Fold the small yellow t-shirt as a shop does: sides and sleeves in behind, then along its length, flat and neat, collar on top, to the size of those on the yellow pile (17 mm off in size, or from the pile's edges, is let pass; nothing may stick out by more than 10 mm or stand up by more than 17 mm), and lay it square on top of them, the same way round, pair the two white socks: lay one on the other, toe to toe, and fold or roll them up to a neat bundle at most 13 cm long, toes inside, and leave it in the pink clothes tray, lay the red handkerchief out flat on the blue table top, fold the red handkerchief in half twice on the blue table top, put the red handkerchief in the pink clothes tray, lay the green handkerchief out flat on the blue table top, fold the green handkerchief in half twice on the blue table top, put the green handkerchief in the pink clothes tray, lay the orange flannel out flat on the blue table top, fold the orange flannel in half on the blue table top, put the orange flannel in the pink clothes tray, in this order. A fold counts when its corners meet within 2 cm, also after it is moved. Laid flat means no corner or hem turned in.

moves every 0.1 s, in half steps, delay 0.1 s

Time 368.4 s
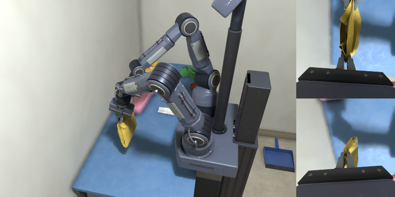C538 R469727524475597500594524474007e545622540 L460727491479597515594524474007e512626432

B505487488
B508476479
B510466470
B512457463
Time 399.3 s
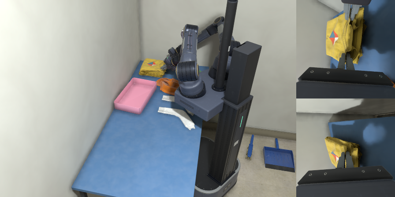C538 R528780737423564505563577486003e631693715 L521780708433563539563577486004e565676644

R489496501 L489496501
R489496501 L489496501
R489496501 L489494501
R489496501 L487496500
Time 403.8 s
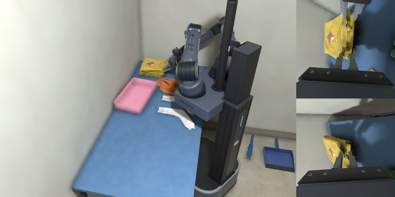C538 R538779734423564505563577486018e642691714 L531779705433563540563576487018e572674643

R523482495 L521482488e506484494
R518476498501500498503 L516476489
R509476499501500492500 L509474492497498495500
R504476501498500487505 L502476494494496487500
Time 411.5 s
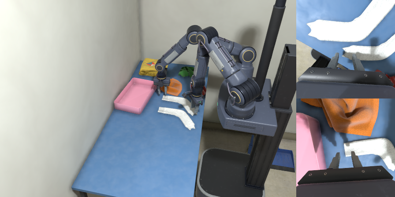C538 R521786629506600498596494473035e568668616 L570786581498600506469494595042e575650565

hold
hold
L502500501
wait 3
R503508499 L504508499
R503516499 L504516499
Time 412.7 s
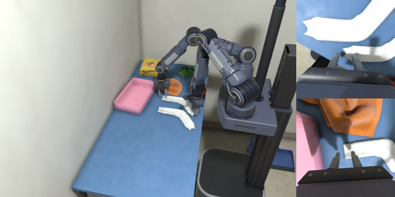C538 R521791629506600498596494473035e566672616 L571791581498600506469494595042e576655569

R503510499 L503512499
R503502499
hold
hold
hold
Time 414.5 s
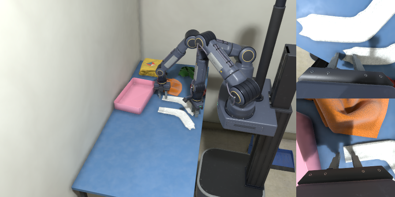C538 R521796629506600498596494473035e565676617 L571795581498600506469494595042e575659572

hold
L503500499
hold
L503500499500500500497
R503502499 L500500500
R503502497500500500496 L499502502500500500495
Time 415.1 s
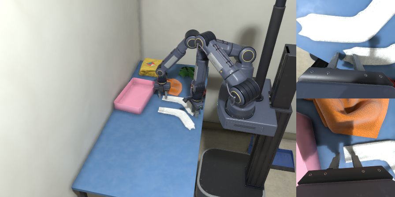C538 R521796629506600498596494473035e565676617 L571795581498600506469494595040e575659572

R505502497 L499504504
R505502497500500500493 L501504504500500500496
R508502496
L499502508502500501496
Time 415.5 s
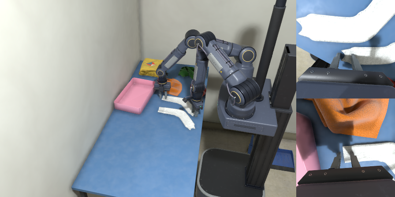C538 R522796629505600499596494473028e565675616 L571796581498600505469495595034e575659572

R505502497
R505504497500500500495 L499502504502500501497
R507502498 L499502504
R505502497500500500497 L499502504500500500497
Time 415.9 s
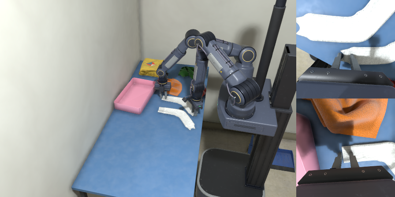C538 R522796629505600499596494473023e565675616 L571796582498600505469494595028e575659572

R505502497 L498502506
R505502497500500500497 L501502504502500501496
L501502503
R505504497500500500497 L502502501500500500497
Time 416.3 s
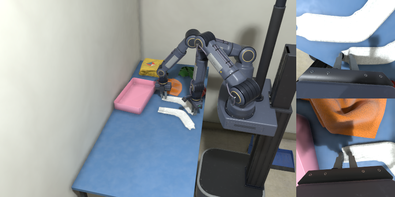C538 R523796628506600499596494473015e566675616 L571796584498600506469493595017e575659572

L501502503
R505502497 L501504503500500500497
L499504504
R507502498500500500493 L499502502500500500493
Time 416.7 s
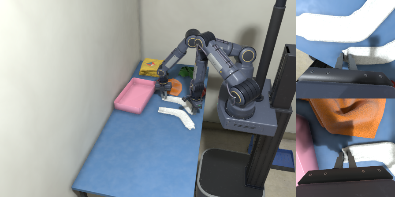C538 R523796628506600498596494473008e566674616 L570796585498600507469493595008e574659572

R509502497500500500493 L501502504500500500493
R508504496500500500495 L501502504498500499495
R508502496 L501504504
hold
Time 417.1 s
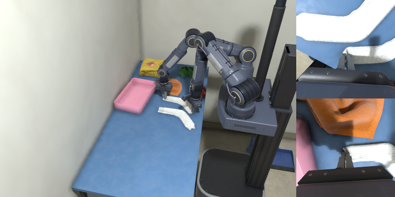C538 R524796628506600498596494473003e566674616 L570796585498600506469494595005e574659572

hold
hold
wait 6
R503492497501500498500 L503494499502500501500
R504482495499500497500 L501482498
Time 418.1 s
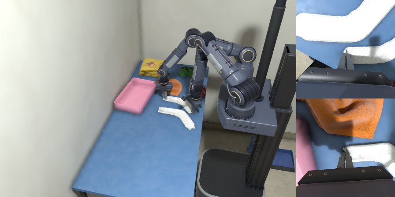C538 R524796628506600498596494473003e566673616 L570795586498600506469494595002e575659572

R502466494499500496500 L501466496504500501500
R503454492498500493500 L500456494506500502500
R500444487498500489500 L499448489511500504500
R500446481496500486500 L498448482515500505500
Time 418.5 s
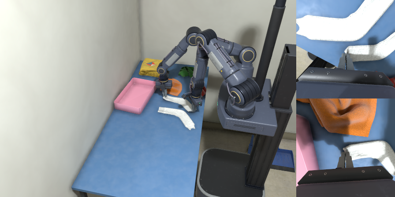C538 R525787626511599497596488473003e568669615 L570787585496599511469489594002e576651566

R498448474495500484500 L496448475517500506500
R496452467496500482500 L494452466517500506500
R494458462495500484500 L496458463515500505500
R497466459496500486500 L497466459513500504500
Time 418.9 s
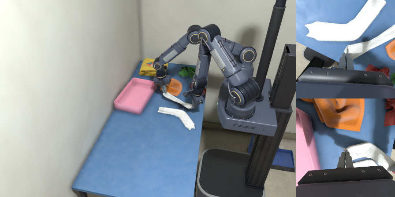C538 R524777621522597494594477473003e568667612 L568777579493597522470477593002e576642557

R498472455498500489500 L496472454509500503500
R498476451497500491500 L497478453508500503500
R496480448496500492500 L496482450508500503500
R498486451498500493500 L498486451508500503500e486492466
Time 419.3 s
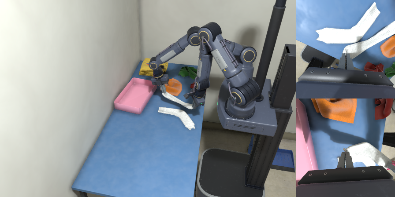C538 R523772611530595492592469474003e567668608 L567772570491595529470470591002e573638547

R499492460499500496500 L499490460506500502500e489496477
R501494471499500496500 L501494473504500501500e487500481
R503498486 L501498485e489502488
R501500496498500499500 Le495502496
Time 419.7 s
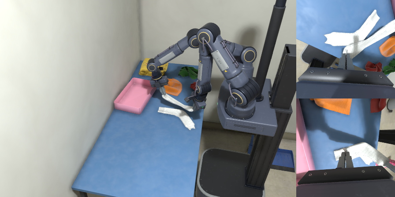C538 R522770604533594491590466474003e567670605 L567770562490594532471466589002e571637543

hold
hold
hold
hold
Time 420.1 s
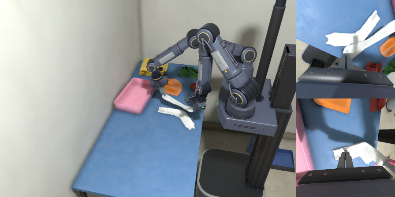C538 R522771604533594491590466475003e567670605 L567770562490594532471466589002e571637543

hold
hold
R502500501
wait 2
R502498501
R502500501 L502502501
R501504498501500503500 L501506498
R497512497503500505500 L497514495496500499500
R494518494502500507500 L494522492492500497500
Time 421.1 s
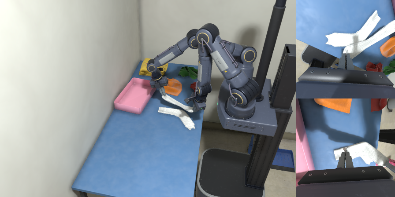C538 R522772603531595491591467474003e567670605 L566772561490594531471467590002e570638544

R492522491501500509500 L492526491491500497500
R491524489502500511500 L493528489490500499500
R491526489504500512500 L496528486490500499500
R491528489504500512500 L495528484489500496500
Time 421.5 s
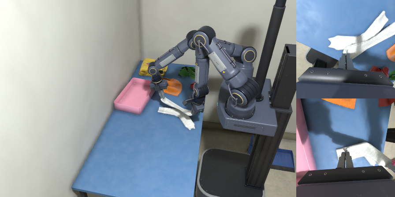C538 R519777601524597493593475474003e566671602 L565778559492597524470475592002e567643548

R492526487504500512500 L493526483487500496500
R491526484504500514500 L494526481487500496500
R491526484503500516500 L496528480487500496500
R492526487503500516500 L496526482487500496500
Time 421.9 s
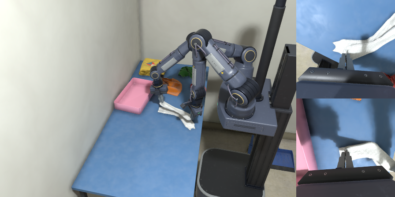C538 R517783598515599496595484473002e566672599 L563784555495599515469484594002e563648550

R494528485503500516500 L498528480484500497500
R494528487504500518500 L498528482482500496500
R496528488504500518500 L498528487483500494500
R499526491506500515500 L499526491485498495500
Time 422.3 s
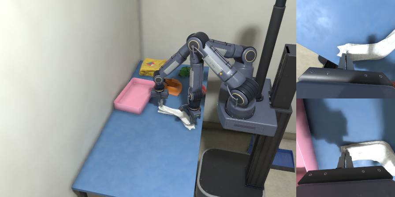C538 R515790596503600499596497473002e567673595 L562790552499600503469497595002e561653554

R501520492503500509500 L499522497489500496500
R504516495502500507500 L499516504492500497500
R505510497501500504500 L499510504
hold
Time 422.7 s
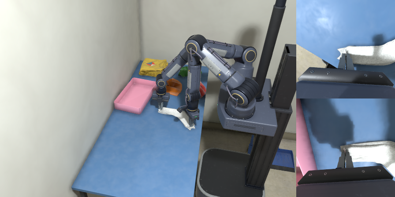C538 R516794595497600501596503473002e567674593 L561794552501600497469503595002e560657556

hold
hold
R499498502501500498510 L503500497502500501510
R495498503499500497517 L505502491504500501517
R492498504499500497500 L506502487504500501500
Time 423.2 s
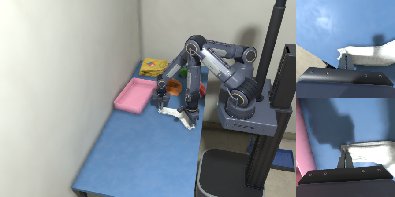C538 R515794595499600501596502473003e567675593 L561794551501600498469502595002e560658556

R492498504499500497523 L506500489502500501527
R491496503 L506498489
R489496502500500500510 L506496487500500500522
R488496504 L506496487
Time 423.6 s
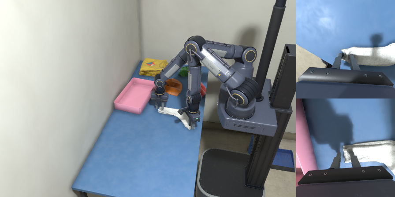C538 R513793595500600500596500473036e566676594 L562794549500600500468500595036e559658556

R491496503 L504496489
R495494503 L503494492
R499492502500500500503 L504492495
R499490502 L503492497
